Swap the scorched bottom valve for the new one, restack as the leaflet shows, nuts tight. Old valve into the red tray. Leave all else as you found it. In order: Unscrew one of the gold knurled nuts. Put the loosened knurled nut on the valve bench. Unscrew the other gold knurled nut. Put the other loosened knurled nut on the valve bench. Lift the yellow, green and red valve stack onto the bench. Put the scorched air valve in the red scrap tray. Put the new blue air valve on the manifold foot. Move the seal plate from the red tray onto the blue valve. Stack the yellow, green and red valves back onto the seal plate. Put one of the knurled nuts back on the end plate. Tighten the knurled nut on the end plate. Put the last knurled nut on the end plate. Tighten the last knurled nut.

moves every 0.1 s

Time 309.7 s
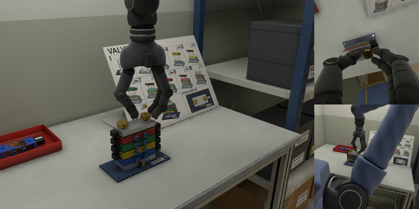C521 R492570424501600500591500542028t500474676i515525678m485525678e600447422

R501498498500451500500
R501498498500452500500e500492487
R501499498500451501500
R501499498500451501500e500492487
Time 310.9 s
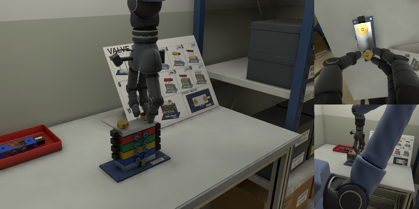C521 R493570423500600500457500590028t500474676i515525678m485525678e601444416

hold
Rt500503500i500496500m500496500e500505508
Rt500504500i500495500m500495500e500508512
Rt500504500m500495500e500509513
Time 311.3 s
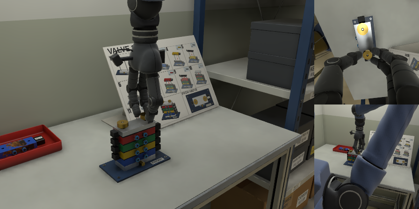C521 R493570424500600500457500590022t500477676i515521678m485521678e601445419

R500499499500501500500t500504500i500495500m500495500e500509513
R500499499500502500500t500501500i500495500m500495500e499509513
R500498498500504500500i500499500m500499500e499510515
R500499498500512500500t500506498i500496498m500495498e499518524
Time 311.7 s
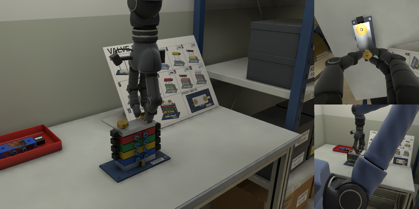C521 R493570424500600500462500593020t500477677i515520679m485520679e602448424

R499499498500522500500t500513495i500491496m500490496e498528535
R499499499500534500500t500517493i500487495m500485494e497533540
R499499499500543500500
R499499498500547499500
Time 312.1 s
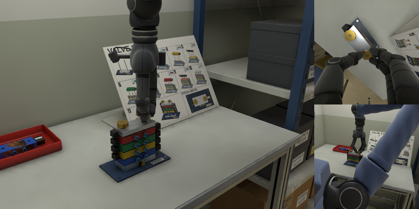C521 R492570424499600500515500599016t500479676i515517677m485518678e601459437

R499498498500548499500
R499499499500549500500t500516494
R499498499500549500500m500486495e499509508
R499499499500549500500
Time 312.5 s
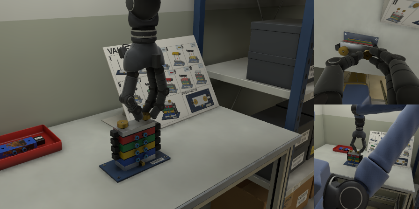C521 R492570424500600500577500564015t500480676i515517677m485518678e600463441

R499499499500549500500e498508508
R500499500500547500500e499502503
R500499499500545500500e500501501
R500498499500546500500
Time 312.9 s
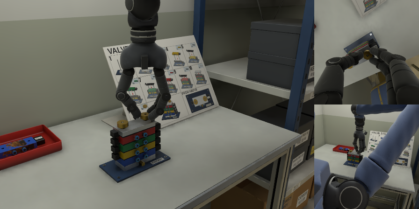C521 R492570424500600500600500500015t500480676i515517677m485518678e600465443

R500499500500548500500e499509508
R500499500500549500500
R500498499500549500500e499509508
R500499499500549500500
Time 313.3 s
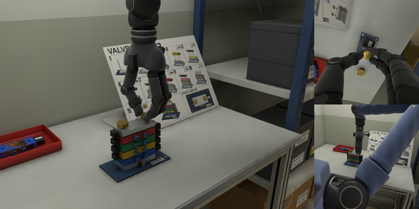C521 R492570425500600500575500433015t500480676i515517677m485518678e599468446

R500499499500550500500e499508508
R500499499499550500500
R500499499500549500500e500508508
R501499499500549500500
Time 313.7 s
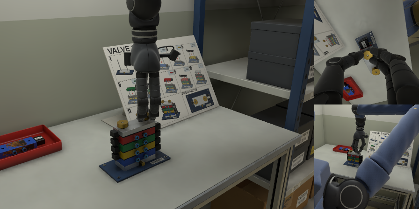C521 R492570425500600500510500401015t500480676i515517677m485518678e599471449

R501498499500549500500e500508507
R500499499500549500500
R500499498500549500500e500507505
R500499498500548500500e504495496
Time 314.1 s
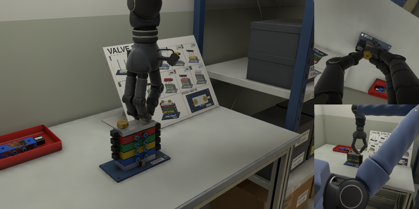C521 R493571425500600500441500419015t500480676i515518677m485518678e599474451

R500499498500546500500e504493494
R500498498500546500500
R500499498500547500500e501506506
R500499498500547501500
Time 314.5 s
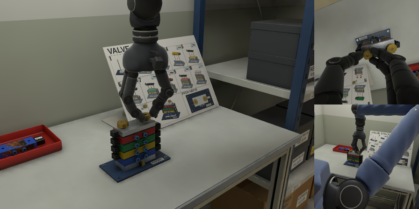C521 R493570424500600500403500475015t500480676i515517677m485518678e599473450

R500499498500546501500e501506506
R500499498500546500500e503495496
R499499498500545500500e502492493
R499499498500543500500e502497497
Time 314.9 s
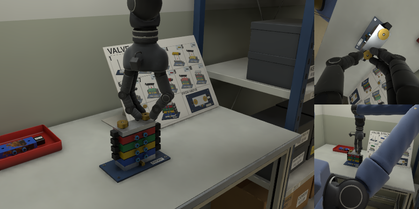C521 R493570424500600500409500541015t500480676i515517677m485518678e599471449

R500499499500537500500e503494495
R500499499500529500500e503492493
R500498498500516500500
hold
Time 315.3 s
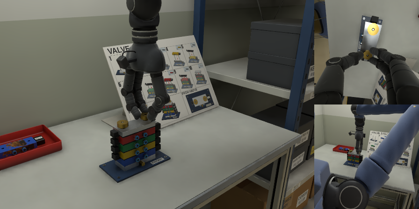C521 R493570424501600500428501570015t500480676i515517677m485518678e599469446

R500499499
hold
Rt500511496i500492497m500490496
Rt500503499i500498499m500497499
Rt500499500i500501500m500501500
R500498499500497501500t500498500i500502500m500502500
R501497499500491501500t500497500i500503500m500503500
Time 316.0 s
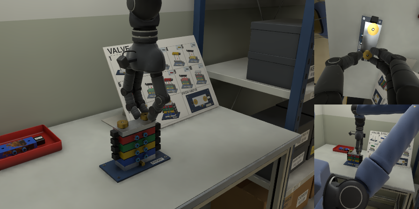C521 R493570424500600500427500568019t500478676i515519678m485520678e600469447

R501497499501481500500t500497500i500504500m500504500
R501497499501471500500i500504500e501494495
R500497499500461500500t500499500m500503500
R500498499500454500500t500499500i500502500m500502500e502494495
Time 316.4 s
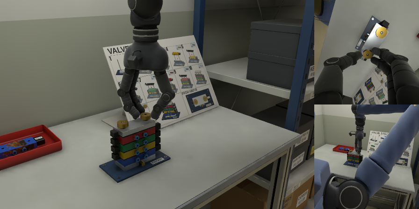C521 R493570424500600500406500533026t500475676i515523678m485523678e601467445

R500499500501451500500t500499500m500502500
R500499500501451500500i500501500e501494493
R500498500501451500500t500499500
R500498500500451500500e501493493
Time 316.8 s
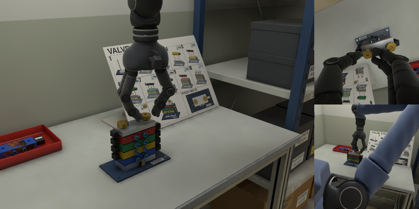C521 R493570425500600500408500462028t500474676i515524678m485525678e601464442

R499499500500451500500
R499499499501452500500e500493493
R499498499501451500500
R499498499501451500500e500492492
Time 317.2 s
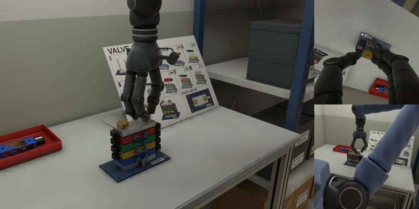C521 R493570425500600500456500410029t500474676i515524678m485525678e601460438

R499499499500451500500
R499499499500451500500e500492491
R499499499500451500500
R499498498501451500500
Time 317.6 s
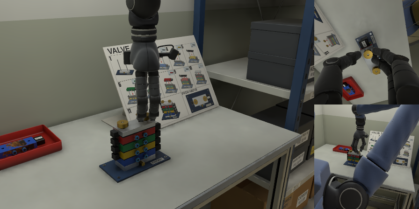C521 R492570425500600499528499404029t500474676i515524678m485525678e601456434

R499498497501451500500e500492490
R499498497501451500500
R500498497500451500500e500492490
R500499498500451500500
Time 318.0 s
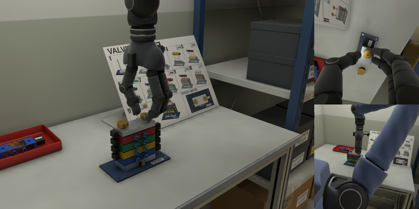C521 R492570424500600500585500447029t500474676i515524678m485525678e601452429

R500499498500451501500e500491489
R499499498500452501500
R500498497501451500500
R501498497501451500500e499492487
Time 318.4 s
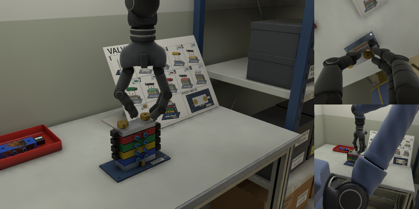C521 R492570424500600500598500517029t500474676i515525678m485525678e600448424

R501498497500451500500
R501499498500451500500e500492488
R501499499500452500500
R501498498500452500500e499492487
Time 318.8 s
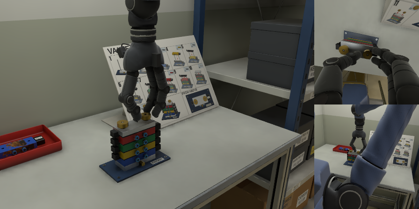C521 R492570424500600500562500579029t500474676i515525678m485525678e600444417

R501498498500451500500
R501498498501451500500
R501499498500451500500e501499498
R502500499500454500500e502504506
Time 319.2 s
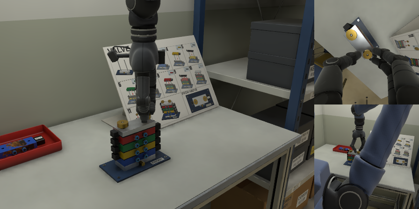C521 R492570423500600500494500600029t500474676i515525678m485525678e600441412

R501501500500465500500e503507513
R501501499500478500500e501509516
R500501498500489500500
hold
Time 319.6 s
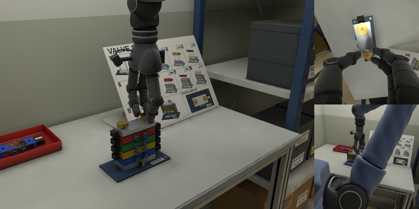C521 R493571424500600500457500590029t500474676i515525678m485525678e601444417

R500498498
hold
hold
Rm500498499
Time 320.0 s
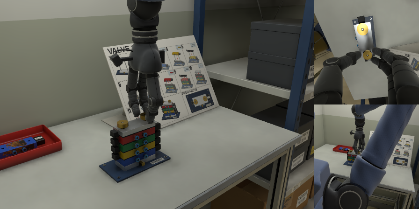C521 R493570424500600500457500590029t500474676i515525678m485525678e601444417

Rt500504500i500496500m500494499e500505507
R501499499m500495500e501508512
Rt500504500i500496500m500496500e501508513
R500499498500501500500t500504500i500496500m500496500e500508513
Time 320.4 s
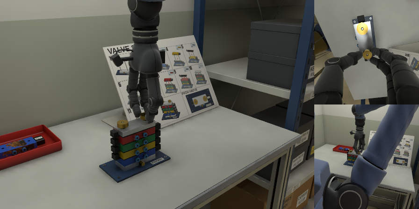C521 R493570424500600500458500591020t500477676i515521678m485520678e601446420

Rt500499500i500496500m500495500e500509513
R500499498500504500500t500499500i500496500m500501500e500510515
R500499498500512500500t500504499i500498499m500498499e500517524
R499499498500522500500t500511496i500494497m500493497e499527535
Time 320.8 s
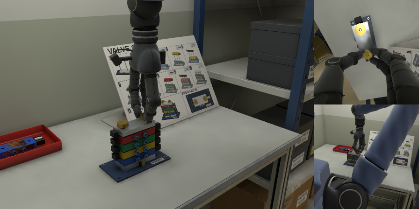C521 R493570423500600500470500595018t500479676i515519678m485520678e602450427

R499499499500534500500t500517494i500489496m500487496e497534540
R499499499500543500500t500516494i500488496m500486495
R499498499500547499500
R499498499500548499500
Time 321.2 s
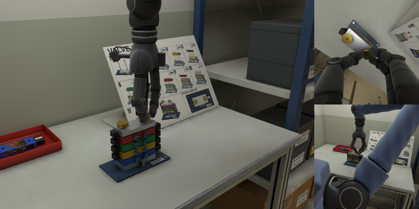C521 R492570424500600500532500595014t500481676i515517677m485517677e601461439

R499499499500549500500e497510510
R499498499500549500500
R499499500500549500500e498508508
R499499500500549500500
